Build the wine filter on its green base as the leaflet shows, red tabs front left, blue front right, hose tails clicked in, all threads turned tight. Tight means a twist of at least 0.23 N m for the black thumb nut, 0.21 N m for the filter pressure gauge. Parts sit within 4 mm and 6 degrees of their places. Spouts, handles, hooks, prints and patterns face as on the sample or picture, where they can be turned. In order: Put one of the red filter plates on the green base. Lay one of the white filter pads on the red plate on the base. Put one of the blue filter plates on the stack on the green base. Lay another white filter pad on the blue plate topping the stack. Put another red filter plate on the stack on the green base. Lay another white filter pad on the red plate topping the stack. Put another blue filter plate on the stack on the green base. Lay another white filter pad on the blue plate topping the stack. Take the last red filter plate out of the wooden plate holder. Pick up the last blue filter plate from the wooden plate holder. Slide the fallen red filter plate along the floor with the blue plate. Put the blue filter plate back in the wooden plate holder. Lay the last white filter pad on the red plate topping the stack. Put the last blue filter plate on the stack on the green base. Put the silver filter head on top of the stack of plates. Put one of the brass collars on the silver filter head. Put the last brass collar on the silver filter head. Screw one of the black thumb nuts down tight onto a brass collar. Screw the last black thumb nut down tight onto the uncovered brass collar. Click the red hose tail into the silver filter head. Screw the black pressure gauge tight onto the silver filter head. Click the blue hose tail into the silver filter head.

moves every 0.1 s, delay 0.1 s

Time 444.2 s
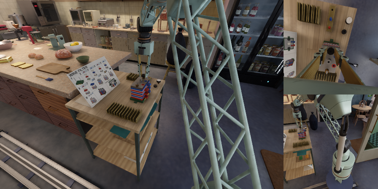C537 R505609465499600500593500464033e526480358 E484537

hold
R500501500500501500492
hold
hold
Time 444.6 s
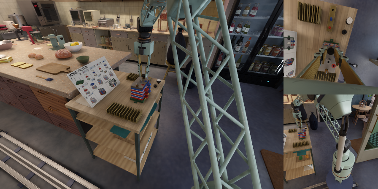C537 R505609465499600500594501465032e526480358 E484537

R500501499500509500500
R500501499500520500500
R500501500500529500500
R500501500500535500500
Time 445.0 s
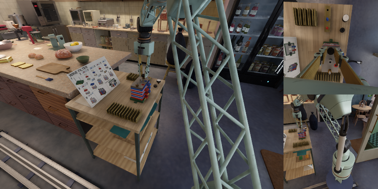C537 R505609465499600500585501447032e526479358 E484537

R500501500500537500500
R500501500500538500500
R500501500500538500500
R500501500500539500500
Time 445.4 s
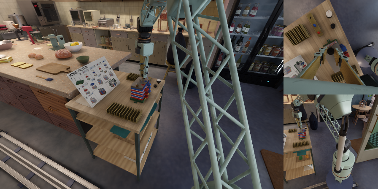C537 R505609465500600500544501410032e526479358 E484537

R500501500500538500500
R500501500499538500500
R500501500499539501500
R500501500500538501500
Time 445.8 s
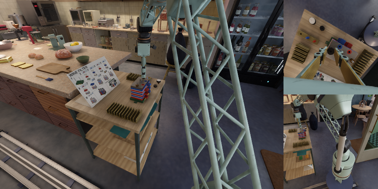C537 R505609465500600501487501401032e526479358 E484537

R500501500499537501500
R500501500499537501500
R500501500499531501500
R500501500499523501500
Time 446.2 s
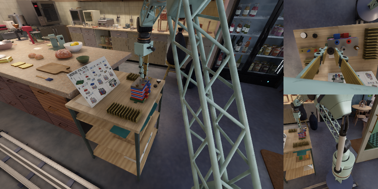C537 R505610465500600501437500423032e526479358 E484537

R500501500499513501500
hold
hold
R500501500499509501500
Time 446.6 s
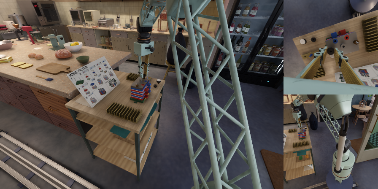C537 R505610465500600501425501434032e526479358 E484537

R500501500499520501500
R500501500499528501500
R500501500499533501500
R500501500499536501500
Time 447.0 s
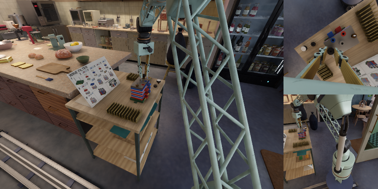C537 R505610465500600501408501462032e526479358 E484537

R501501500500537501500
R501501500500537501500
R500501500500537501500
R500501500500537501500
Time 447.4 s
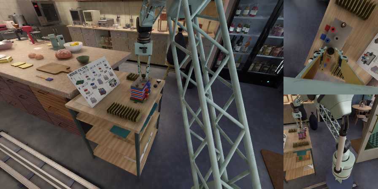C537 R505610465501600500401501516032e526480358 E484537

R500501500500538502500
R501501500500538502500
R501501500500537501500
R501501500500537501500
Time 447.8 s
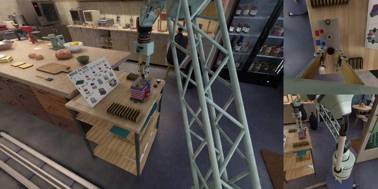C537 R505610465500600500425500566032e526480358 E484537

R500501500501537501500
R501501500501532501500
R501501500501525501500
R501501500501515501500
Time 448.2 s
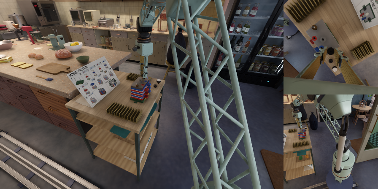C537 R505610465500600499463500593032e526480358 E484537

hold
hold
R500501500501502500511
hold
hold
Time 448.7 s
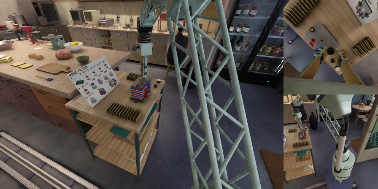C537 R505610465500600499470500596032e526480358 E484537

hold
hold
R500499500
hold
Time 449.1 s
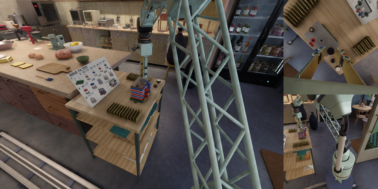C537 R505610465500600500472500596043e526480358 E484537

hold
hold
R500489500
R501477500
R506467502500497500500
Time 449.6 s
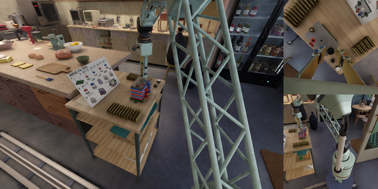C537 R505608465500600500472500596043e526479357 E484537

R511468507499493500508
R519493512499488500500
R525523516499484500500
R528542519499482500500
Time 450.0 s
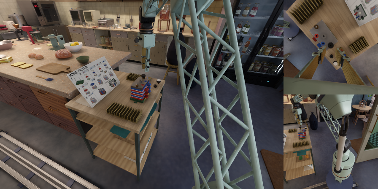C537 R510597468500600500462500593046e529478357 E484537

R528543518500482500500
R527543518501482500500
R528544517501482499500
R527543517502483499500
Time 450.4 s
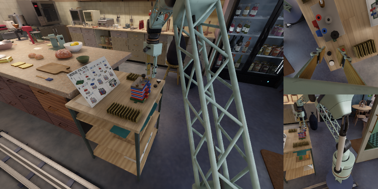C537 R522616475499600498439501579051e534487368 E484537

R525541516502484500500
R517534511502489500500
R509526506502495499500
R502512501
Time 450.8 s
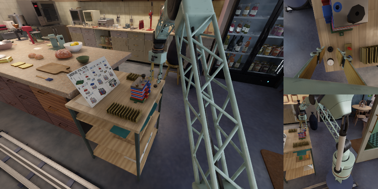C537 R532633481499600499423500563051e539497377 E484537

hold
hold
R500500500
hold
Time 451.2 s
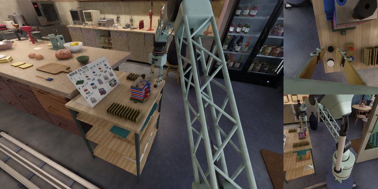C537 R532636482500600500422500562051e539497377 E484537

hold
R500509500
R500518500500501500500
R500522501500502500500
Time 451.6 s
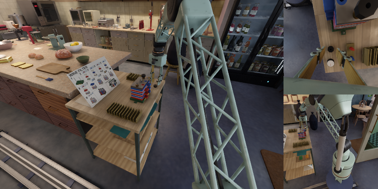C537 R532637482500600500422500563051e539498378 E484537

R500518500500502500500
R500510500
hold
hold
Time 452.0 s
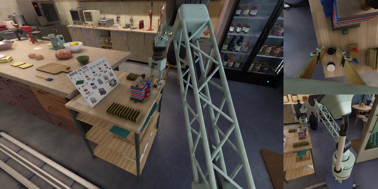C537 R532645482500600500423500564051e539501380 E484537

R500500500500500500474
hold
hold
hold
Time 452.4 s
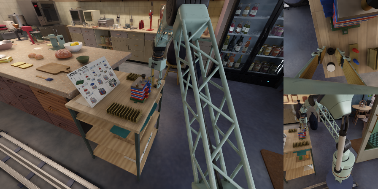C537 R532645482500600500423500564038e539501380 E484537

hold
hold
R500500500500500500494
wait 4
R500493500
R500485500
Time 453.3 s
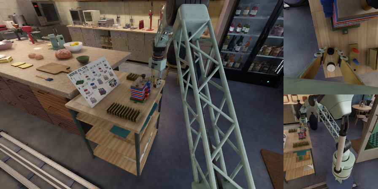C537 R532645482500600500423500564030e539501380 E484537

R500476500
R500471500
R500464500
R500458500
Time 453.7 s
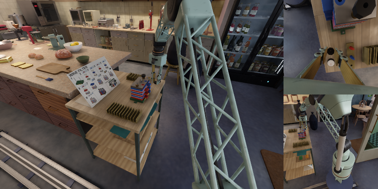C537 R532634482500600501423500564030e539497377 E484537

R499450499500498500500
R497445497499493500500
R493446492499482500500
R489454486499471500500
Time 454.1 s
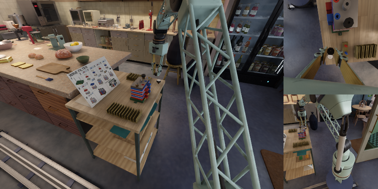C537 R532612481500600501418499558030e539489370 E484537

R486469483499464500500
R485484483498460500500
R485496483498460500500
R485500482498460500500
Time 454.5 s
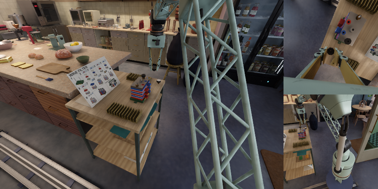C537 R526600474500600500400500506030e537482362 E484537

R485500482499460500500
R485501483499461501500
R485500483499461501500
R485500482500460501500
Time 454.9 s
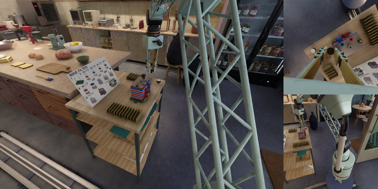C537 R519600466500600499414500448030e534478357 E484537

R485500482500460500500
R485500483499460500500
R484500483499460501500
R485501482499460501500
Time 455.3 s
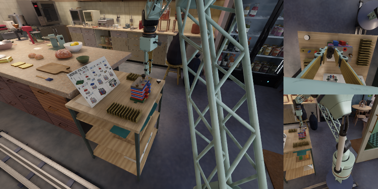C537 R512600459500600500460500408030e531473351 E484537

R486500482499461501500
R485499482499461500500
R485499483500460500500
R485500483500460501500
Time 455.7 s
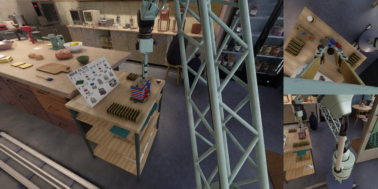C537 R506600451501600499519499402030e528470346 E484537

R485500483499460501500
R485500482499460501500
R486500483500461501500
R486500483500461501500
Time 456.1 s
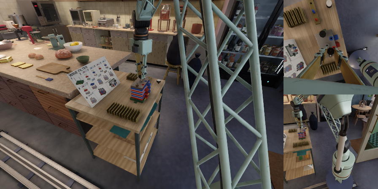C537 R499601444500600500572500430030e525467340 E484537

R486500484500462500500
R487501485500466500500
R491505489499476500500
R495508494499485501500
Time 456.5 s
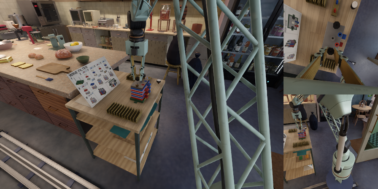C537 R493601437500600501597500477030e523464335 E484537

R498507498499493501500
hold
hold
hold
R500504501501500500500
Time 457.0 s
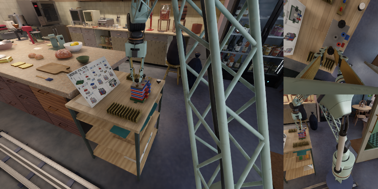C537 R493603436500600500599500486030e522464336 E484537

R499508502
R499509502
R500508501
R500507500
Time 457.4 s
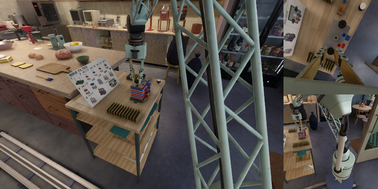C537 R492606437500600501599500485030e522465336 E484537

R500507500
hold
hold
R500501500500509500500
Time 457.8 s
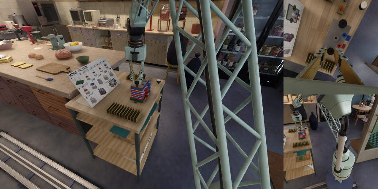C537 R492608437500600500599500486030e522466338 E484537

R500501500500520500500
R500501500500530501500
R500501500500538501500
R499501500500541500500
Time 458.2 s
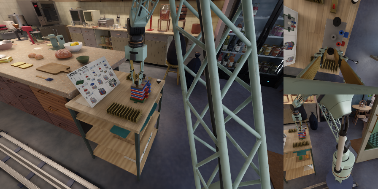C537 R493608437500600500592500460030e522466338 E484537

R499501500500542501500
R499501500500542501500
R499501500500542501500
R499501500500542501500
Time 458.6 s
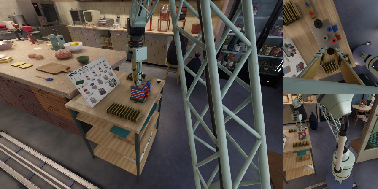C537 R493608437500600500551500414030e521466338 E484537

R499501501500542501500
R499501501501542501500
R499501501501541501500
R499501501500541501500
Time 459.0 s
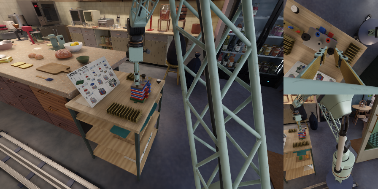C537 R493608436500600500490500400030e522466338 E484537

R499501501501542501500
R499501501501542501500
R499501501500542501500
R499501502501542501500
